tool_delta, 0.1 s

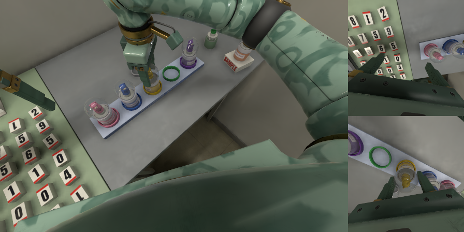R -76 308 275, 0 100 0, -14 0 -99, 59. L -316 230 108, 0 100 1, 96 0 29, 110. Base. Camera 1194, 0 92 40, 100 0 0

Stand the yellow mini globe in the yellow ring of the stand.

R501499503500500504491 L500500500 B500500500
